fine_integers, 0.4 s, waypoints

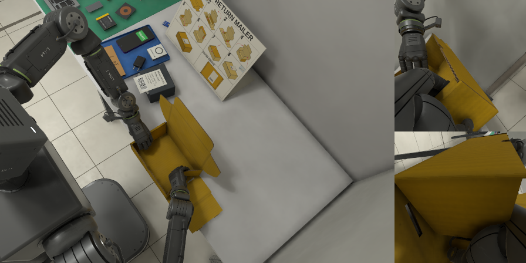R 424 -117 767, 65 3 -76, 0 100 5, 0, tips 14 35 103, 18 48 105, 3 46 104, -11 45 102, -23 45 92. L 357 83 782, 0 -8 -100, 6 99 -8, 12, tips 14 -31 101, 17 -54 104, 4 -57 104, -10 -57 102, -23 -60 92. Base. Camera 199 -292 1934, 30 23 -93, 79 -60 11
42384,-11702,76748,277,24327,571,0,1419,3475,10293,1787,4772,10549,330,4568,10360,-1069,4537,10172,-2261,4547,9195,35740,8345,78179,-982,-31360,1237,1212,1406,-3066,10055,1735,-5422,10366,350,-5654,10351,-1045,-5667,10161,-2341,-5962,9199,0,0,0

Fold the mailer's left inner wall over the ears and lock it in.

42402,-11784,75912,257,24066,656,32,1315,4256,10054,1746,4006,10279,334,4645,10413,-1041,4486,10192,-2287,4602,9183,35762,8309,77663,-1605,-31152,2847,0,1519,-4600,9506,1742,-4704,10160,351,-5432,10251,-1044,-5367,10112,-2335,-6010,9198,1,-16,-3
